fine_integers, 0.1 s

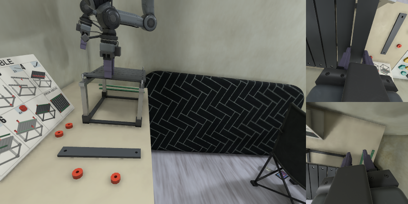R 373 -312 302, 20 -10 -98, -1 -100 10, 36. L 286 74 230, 0 0 -100, 39 92 0, 39. Base. Camera 393 688 381, -44 -80 -40, -89 44 12
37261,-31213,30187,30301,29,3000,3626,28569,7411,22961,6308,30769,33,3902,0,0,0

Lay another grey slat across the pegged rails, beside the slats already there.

37237,-31241,30200,30301,30,3000,3626,28574,7412,22657,6242,30785,36,2904,0,3,0
